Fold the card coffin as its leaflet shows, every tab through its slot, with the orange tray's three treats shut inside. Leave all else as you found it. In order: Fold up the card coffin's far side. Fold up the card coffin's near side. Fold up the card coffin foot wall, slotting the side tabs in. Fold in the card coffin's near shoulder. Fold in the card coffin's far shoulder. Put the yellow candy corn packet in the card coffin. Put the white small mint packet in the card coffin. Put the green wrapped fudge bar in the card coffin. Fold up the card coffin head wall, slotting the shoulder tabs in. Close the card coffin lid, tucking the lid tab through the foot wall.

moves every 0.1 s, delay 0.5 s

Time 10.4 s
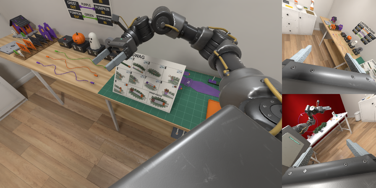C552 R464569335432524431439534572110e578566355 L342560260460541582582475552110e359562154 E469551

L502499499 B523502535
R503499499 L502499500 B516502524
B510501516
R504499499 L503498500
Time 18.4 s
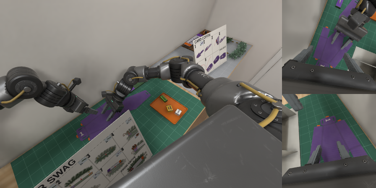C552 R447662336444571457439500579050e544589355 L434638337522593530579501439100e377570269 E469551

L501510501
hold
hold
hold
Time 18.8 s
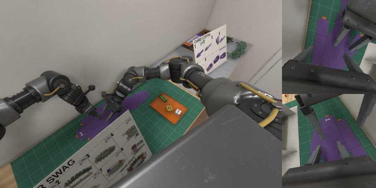C552 R447662336444571457439500579050e543589355 L434658341518597514572497431100e393575280 E469551

R500512500 L498507503499500501500
R500522501 L495514506498500502500
R501522501 L494518508498500502500
R500513501 L494517507498499502500
R500508500 L496514504
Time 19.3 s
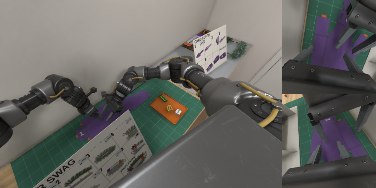C552 R447662337444571457439500579050e543589355 L435662342518597514572497431100e395577280 E469551

R500507499500500500500 L498509501
R500506500 L500505500
R500508500 L500503500
L500503501
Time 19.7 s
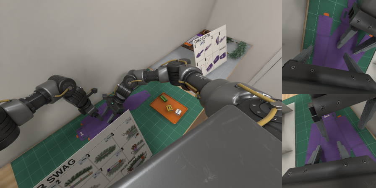C552 R447668337444571457439500579050e542592353 L433666344516598512572497431100e400579282 E469551

L499504501
L501503499
L503501497
L504501496
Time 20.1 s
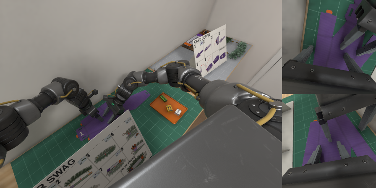C552 R447670337444570457439500579050e541594353 L432671345515598511573497432100e403581284 E469551

L503501497500500499500
L503501498505500494500
L503500499511500489500
R502508499 L502500498514500486500
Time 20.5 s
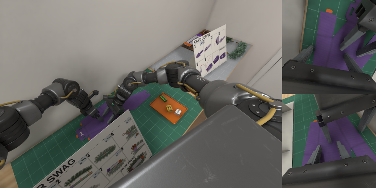C552 R446670337443570456439500579050e540594353 L432672345515598511573497432100e404581284 E469551

L502499498514500485500
L502499498514500484500
L502498498514499485500
L503497499509497490500
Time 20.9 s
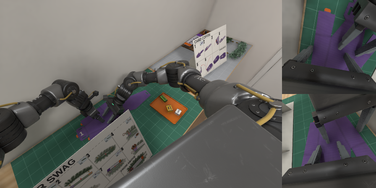C552 R446670337443569456439500579050e540594353 L433672344516598514573498432101e400582281 E469551

L504496500503495496500
L504494501501496498500
L504493500502498497500
L503492499503500496500
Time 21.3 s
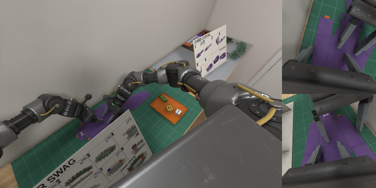C552 R446670337443570456439500579050e541594353 L433671344534588534573498431101e385590268 E469551

L504491498503500496500
L505490497503500496500
L505490496503500496500
L506490495504501496500
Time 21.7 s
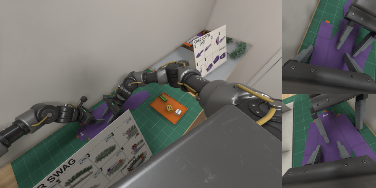C552 R446670337443570456439500579050e541594353 L433669344539581543576498435101e380594262 E469551

L508491494504501496500
L509492493504501496500
L510494492503500496500
L511496491
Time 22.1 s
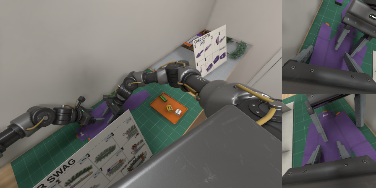C552 R446670337443570456439500579050e541594353 L434666343542578547577497436101e377594258 E469551

L512499490
L512501490
L511502490
L510502491
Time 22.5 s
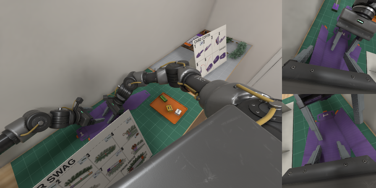C552 R446670337443570456439500579050e541594353 L436662342546572552577498436101e374596253 E469551

L510503492
L509504493
L508505494
L505504496
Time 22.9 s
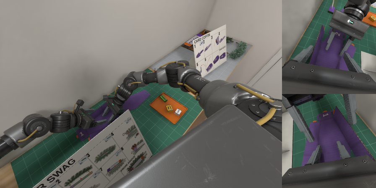C552 R446670337443570456439500579050e541594353 L440660338547571553577498436100e373597251 E469551

L501502500
L493498507
L486494514
L483492516
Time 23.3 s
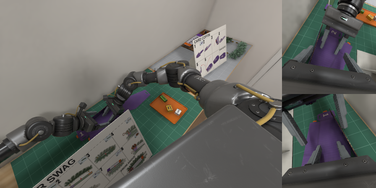C552 R446670337443570456439500579050e541594353 L444661334547571553577497436100e373599250 E469551

L485491514
L493488507
L501487500
L503490498
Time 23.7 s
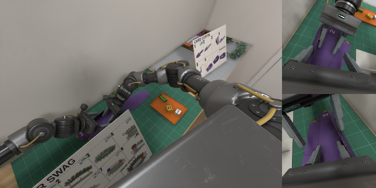C552 R446670337443570456439500579050e540594353 L444661334547571553577497436100e373599249 E469551

L501496499
hold
hold
hold
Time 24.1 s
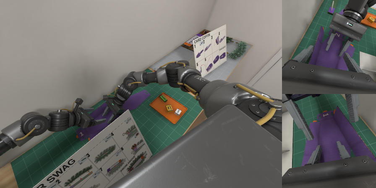C552 R446670337443570456439500579050e541594353 L439658339547571553577497436100e372596251 E469551

hold
L499502502
hold
hold
hold
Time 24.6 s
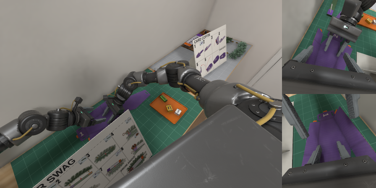C552 R446670337443570456439500579050e541594353 L440655338547571553577497436100e371594251 E469551

R502499499501499498500 L497501498501502499460
R502491497501499498540 L493502494503504499460
R497489494502501497540 L487503489504507498460
R492493489504503495540 L483503484505509497460
R488497481507505491540 L481504482505509497460
R484497477509506488532 L481506481505509497468
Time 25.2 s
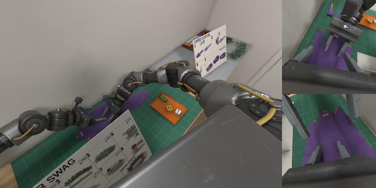C552 R446670337443570456439500579050e541594353 L440655338547571553577497436100e372595252 E469551

R482497475510507487500 L482509483506508496500
R482497475510508487500 L483514485506506494500
R483498475510508487500 L485519487506503493500
R484498477510507487500 L487521488506501493500
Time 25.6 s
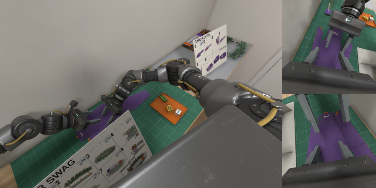C552 R446667335446573459440500580068e540592353 L435656334554567552571498429060e368595245 E469551

R488503483510505486500 L490518490505500494500
R493507489509503485500 L492514493504500496500
R497509495507501487500 L496510497502500498500
R499508499505500490500 L499510499
